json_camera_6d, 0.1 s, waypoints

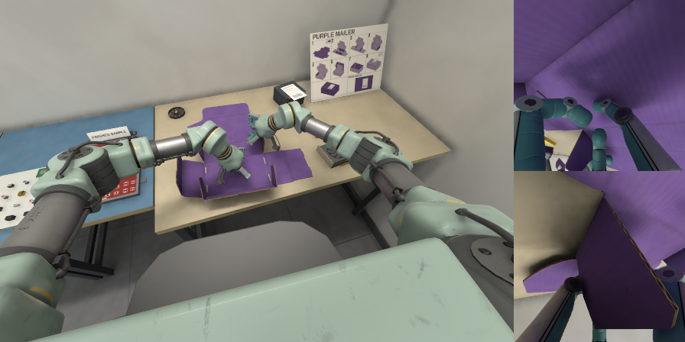R -24 -160 825, -57 9 82, -82 -9 -56, 10, tips 0 0 146, 16 10 109, -17 9 108. L -60 -3 748, 30 38 87, -93 32 18, 11, tips 0 -3 145, 16 -10 108, -17 -10 108. Base. Head -13 55. Camera 629, 0 -57 -82
{"right": {"position": [-0.024, -0.160, 0.825], "rotation": [-0.023, 0.991, -0.130, -0.824, -0.093, -0.559], "gripper": 0.010, "thumb": [0.000, 0.000, 0.146], "index": [0.016, 0.010, 0.109], "middle": [-0.017, 0.009, 0.108]}, "left": {"position": [-0.060, -0.003, 0.748], "rotation": [0.215, 0.865, -0.452, -0.930, 0.323, 0.176], "gripper": 0.011, "thumb": [0.000, -0.003, 0.145], "index": [0.016, -0.010, 0.108], "middle": [-0.017, -0.010, 0.108]}, "base": [0.000, 0.000, 0.000], "head": [-0.221, 0.964]}

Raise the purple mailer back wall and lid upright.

{"right": {"position": [-0.021, -0.153, 0.790], "rotation": [0.059, 0.983, -0.171, -0.713, -0.079, -0.697], "gripper": 0.010, "thumb": [0.000, 0.000, 0.146], "index": [0.017, 0.009, 0.109], "middle": [-0.017, 0.010, 0.109]}, "left": {"position": [-0.061, 0.004, 0.756], "rotation": [0.202, 0.869, -0.452, -0.937, 0.306, 0.169], "gripper": 0.024, "thumb": [0.000, 0.021, 0.155], "index": [0.016, -0.010, 0.108], "middle": [-0.017, -0.010, 0.109]}, "base": [0.000, 0.000, 0.000], "head": [-0.219, 0.963]}
